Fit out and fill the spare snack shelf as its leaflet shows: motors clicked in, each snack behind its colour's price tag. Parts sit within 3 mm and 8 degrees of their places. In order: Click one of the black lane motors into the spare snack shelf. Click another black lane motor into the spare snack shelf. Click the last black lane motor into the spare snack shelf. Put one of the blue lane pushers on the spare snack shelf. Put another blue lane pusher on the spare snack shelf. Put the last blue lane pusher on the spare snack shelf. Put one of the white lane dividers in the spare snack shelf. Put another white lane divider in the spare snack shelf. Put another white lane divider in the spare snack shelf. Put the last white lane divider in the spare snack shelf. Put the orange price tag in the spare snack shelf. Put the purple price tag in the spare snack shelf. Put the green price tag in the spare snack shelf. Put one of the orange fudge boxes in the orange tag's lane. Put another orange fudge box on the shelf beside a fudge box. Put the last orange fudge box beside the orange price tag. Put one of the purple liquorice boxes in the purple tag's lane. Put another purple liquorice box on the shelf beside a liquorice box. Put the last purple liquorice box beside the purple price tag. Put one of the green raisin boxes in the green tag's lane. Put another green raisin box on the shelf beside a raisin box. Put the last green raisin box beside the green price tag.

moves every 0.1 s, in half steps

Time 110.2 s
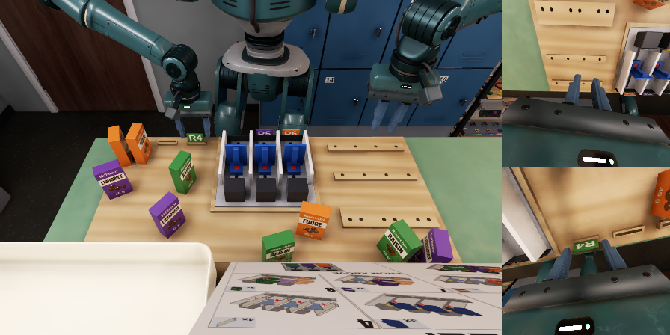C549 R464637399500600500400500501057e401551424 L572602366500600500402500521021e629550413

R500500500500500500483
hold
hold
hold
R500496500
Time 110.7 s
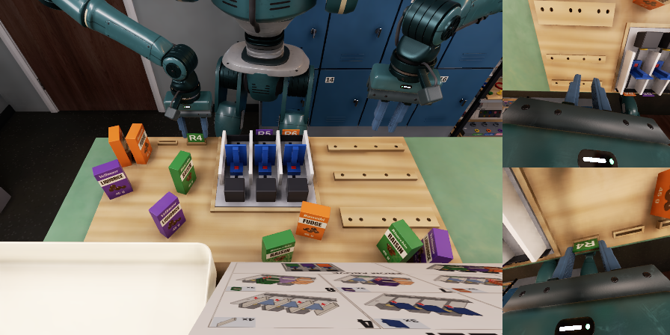C549 R464637399500600500400500501045e401551424 L572602366500600500402500521021e629550413

R503478501500500500492
R507452500
R523424499
R545408500
R575420502e549454469
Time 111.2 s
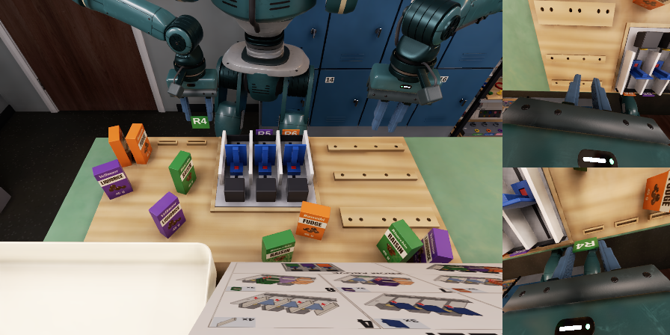C549 R471620399500600500400500501045e403543423 L571602366500600500402500521021e629550413

R598450505e578466451
R606490504e591490442
R596526503e587512447
R559548503
R524556501
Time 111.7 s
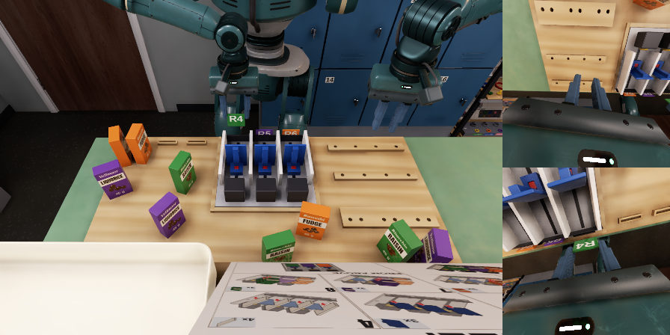C549 R493623400499600500400499501045e423542411 L572602366500600500402500521021e629550413

R504538500
hold
hold
hold
R499502498
hold
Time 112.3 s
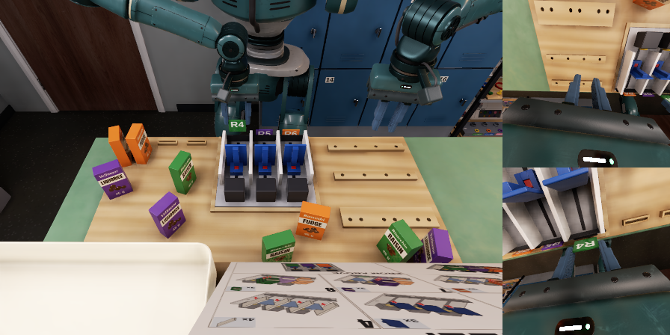C549 R493626400500600500400500501045e424545410 L572602366500600500402500521021e629550413

hold
hold
R498506501501500490500
R497512499500498481500
R496516498499498479500
R496514498499500484500
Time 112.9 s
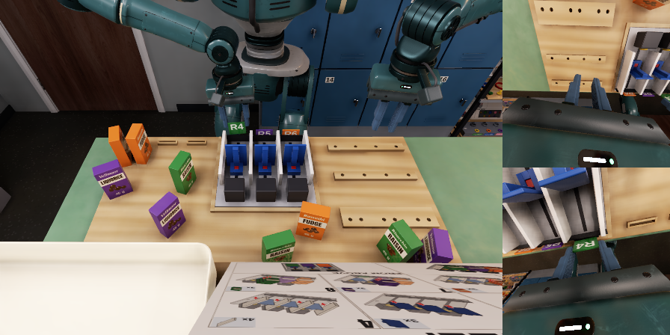C549 R492629399510599500401510500045e418548412 L571602366500600500402500521021e629550413

R496510498
R495506496
R498506497500500507500
R499506498500500514500
R501510497500500519500
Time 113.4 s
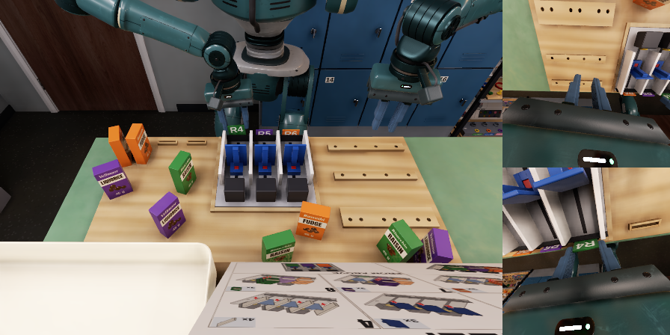C549 R492630399509600500400509500045e418549412 L572602366500600499402500521021e629550414

R502514499500500519500
R502516499499500513500
R501518502
R500514500
R500508500
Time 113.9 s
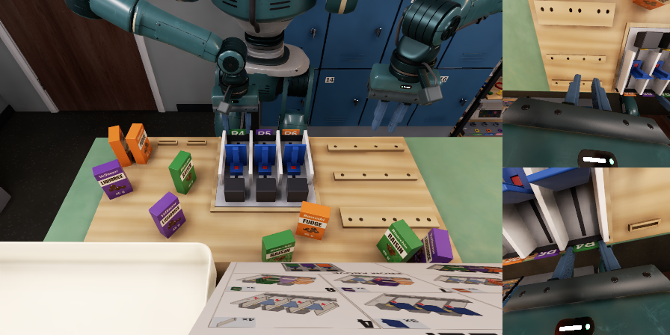C549 R493634399501600500400501500045e425550409 L572602366500600500402500521021e629550413

R500504500
hold
hold
R500500500
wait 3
R500502500500500500510
R501502502501500502509 L500498500
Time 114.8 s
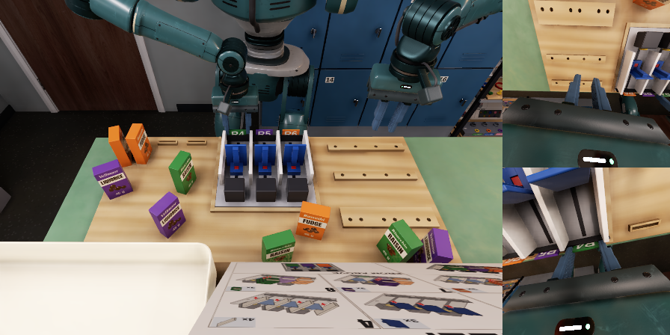C549 R493634399500600500400500500050e425550409 L572602366500600500402500521021e629550413

hold
R500496500
R500476500
R497454499499502498500
R482438495500512500500
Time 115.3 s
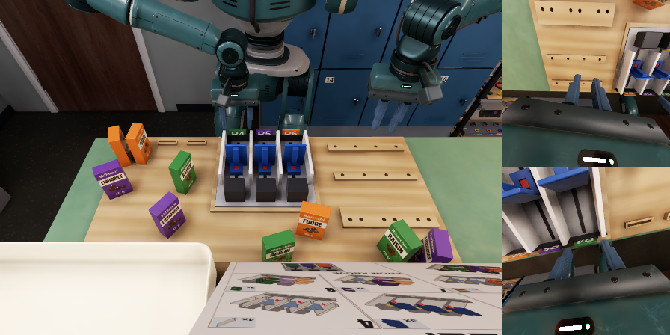C549 R492628399500600500400500502054e424547409 L572601366500600500402500521021e629550413

R463432490500528500500
R434448485500548500500
R409468479500566500500
R396480478500576500500e425482557
R393482477501578502500
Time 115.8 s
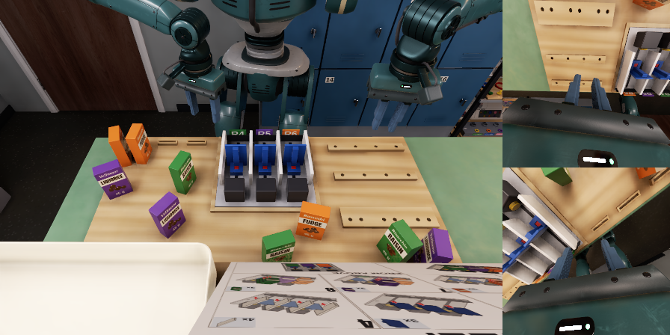C549 R471617394501600500416501554054e407540421 L571601366500600500402500521021e629550414

R395480476501576502500
R398482477501574502500
R398482477500574500500
R395482476500576500500e456496558
R398486477499574503500
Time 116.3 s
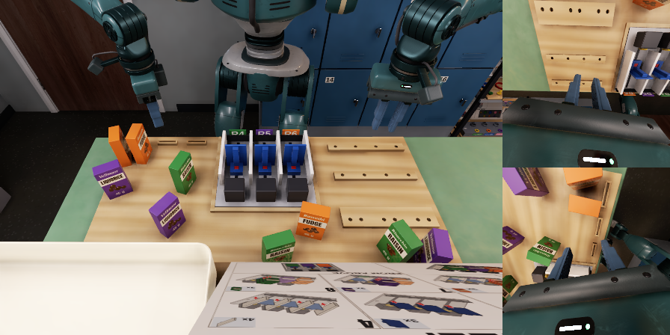C549 R443612388501600500472500596054e391539437 L571601366500600500402500521021e629550414

R403492478499570503500
R429512485501552502500
R457528492501532502500
R482524497
R494508499498504501500
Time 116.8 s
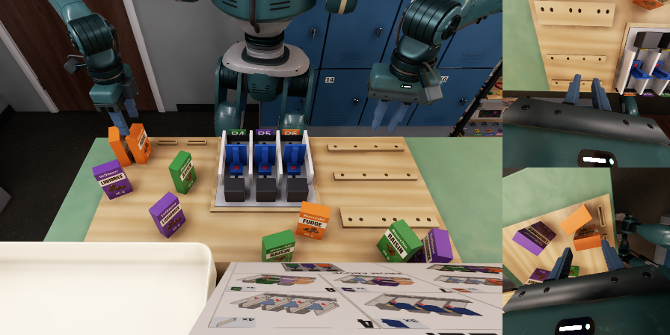C549 R429615385500600500505500600054e387542444 L572601366500600500402500521021e629550414

hold
R502500499
R502500499500498500500
hold
R500500500
hold
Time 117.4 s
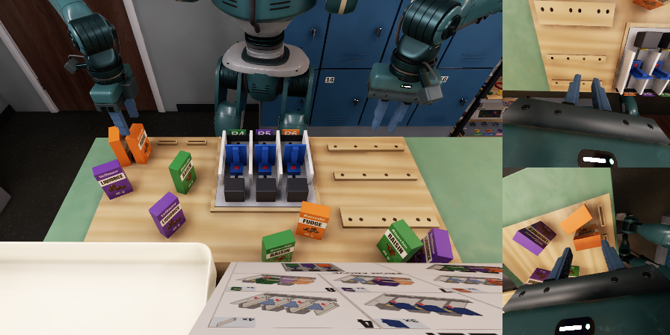C549 R429615385500600500505500600054e387542444 L572601366500600500402500521021e629550413

R500500500500500500513
hold
hold
hold
R500504500
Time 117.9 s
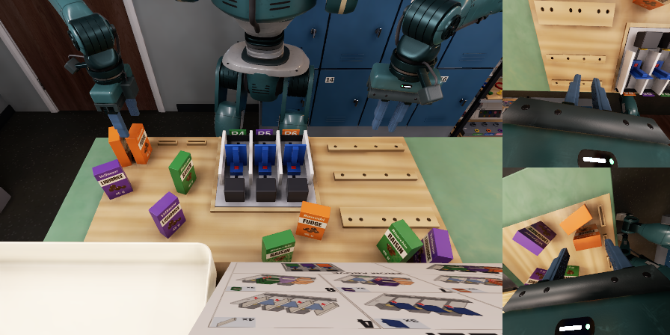C549 R429615385500600500505500600067e387542444 L572601366500600500402500521021e629550413

R501518502
R503536505501502497500
R502542503
R499538503e501508494
R500524500
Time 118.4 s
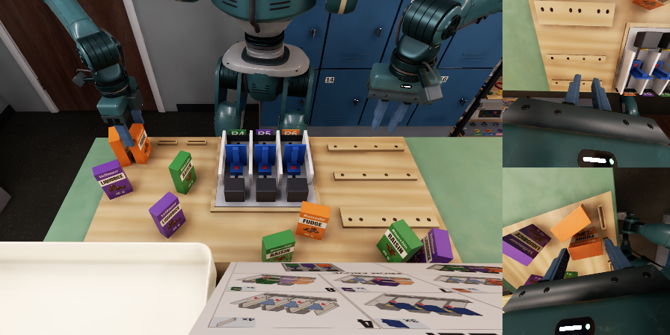C549 R430624386501600500506500600067e387545443 L571601366500600500402500521021e629550413

hold
hold
hold
R500500500500500500484
hold
hold
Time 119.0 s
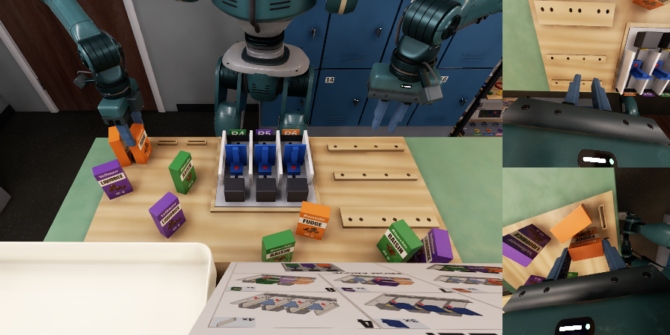C549 R430624386501600500506500600056e387545442 L572601366500600500402500521021e629550413

hold
R501488502
R503466501500498500494
R515442498500492500500
R540422496500482500500
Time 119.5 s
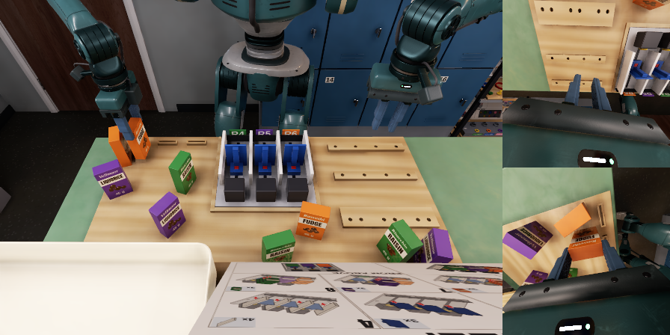C549 R431618386501600500504500600055e387542443 L571601366500600500402500521021e629550413

R568420495500468500500
R591434495500458500500
R606450495500452500500e554466443
R613454492500448500500e561464440
R613456492500446500500e567472441
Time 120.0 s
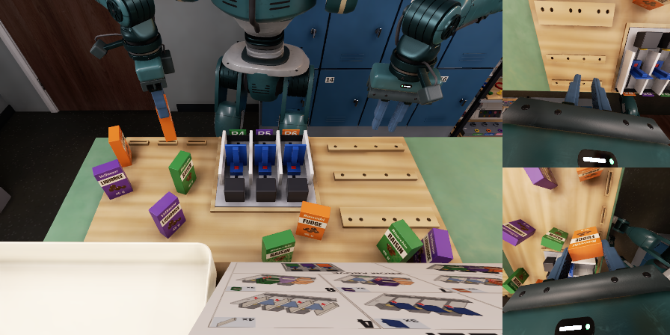C549 R455600384500600500465500594055e399533431 L571601366500600500402500521021e629550413

R610458495502448499500e569478445
R614462494501448497500e576482445
R614472494499446498500e583488448
R617486495500446500500e588496449
R619494494500444500500e597502451
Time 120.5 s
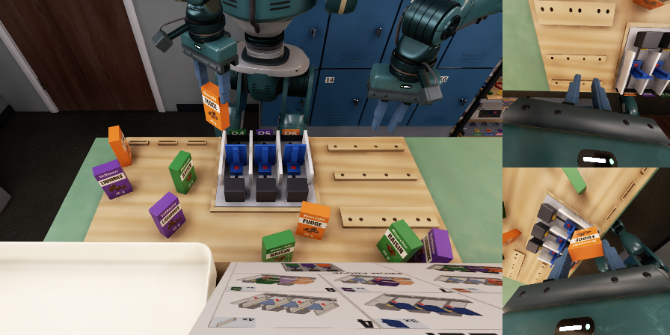C549 R486592383500600501424499565055e421529416 L572601366500600500402500521021e629550413

R619498494499444498500
R620500495499444498500
R620502495499444498500
R619502494499444498500
R600522494499454498500
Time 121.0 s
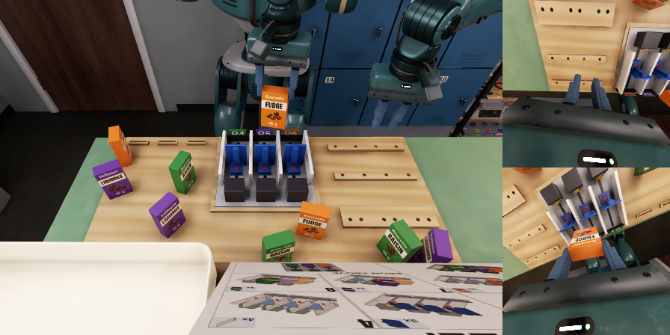C549 R519592381500600501401499517055e449533407 L572601366500600500402500521021e629550413

R569558497497468499500
R536576496497482499500
R512570497
R502548499
R500522500500500500500
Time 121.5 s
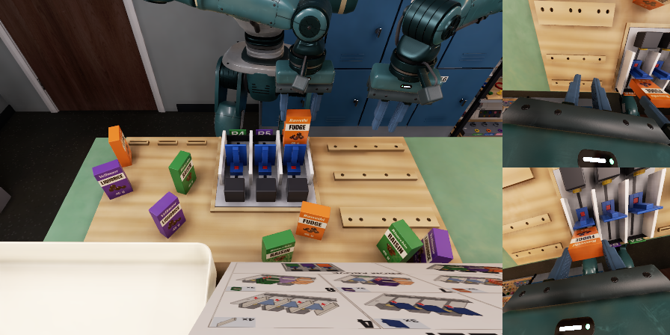C549 R529608381500600500400500501055e459542405 L571601366500600500402500521021e629550413

hold
hold
hold
hold
R499514498
R498530497e502508499
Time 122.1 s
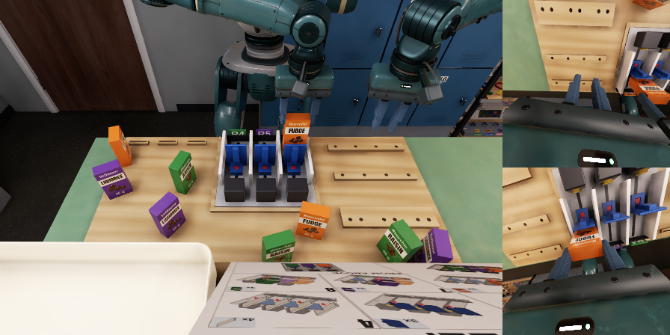C549 R529611380500600500400500501055e459543404 L572601366500600500402500521021e629550413

R498544494
R500546493
R500540496
R500528496
R499518498
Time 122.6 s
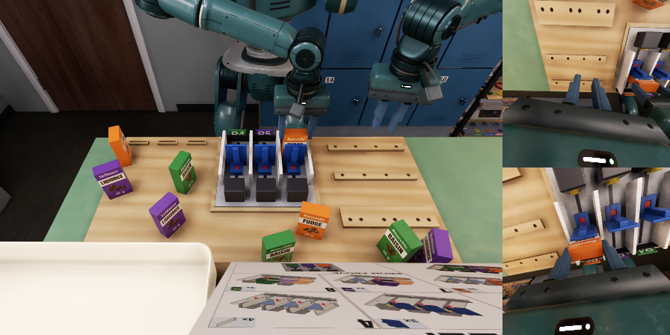C549 R528621379499600500400499501055e460548404 L572601366500600500402500521021e629550413

R500512500
hold
hold
R500502500500500500510 L500502500500500500540
R500502500500500500507 L500500500500500500540
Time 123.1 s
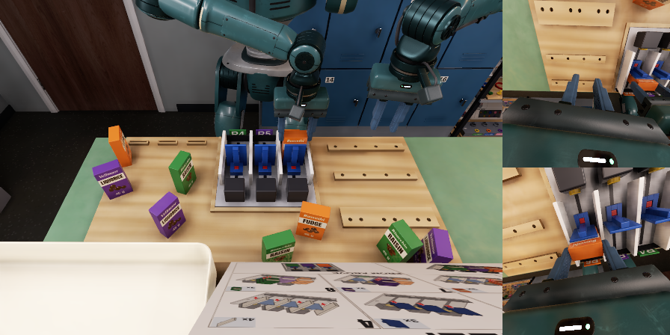C549 R528622379500600500400500501061e461549404 L571602366500600499402500521032e629550413

L500500500500500500540
hold
hold
hold
hold
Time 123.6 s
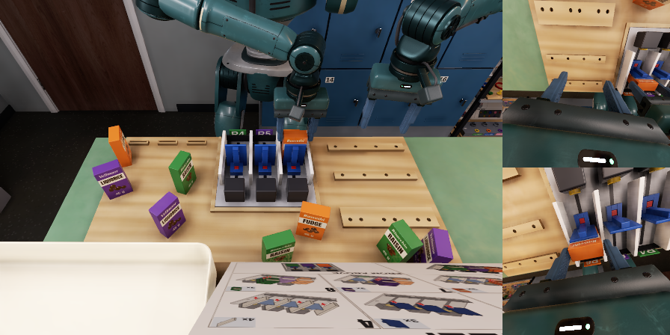C549 R528622379500600500400500501062e461549404 L571601366500600499402500521067e629550413

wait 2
R500498500
R500494500
R500474500
R494452502500502500500
R470432505500510500500
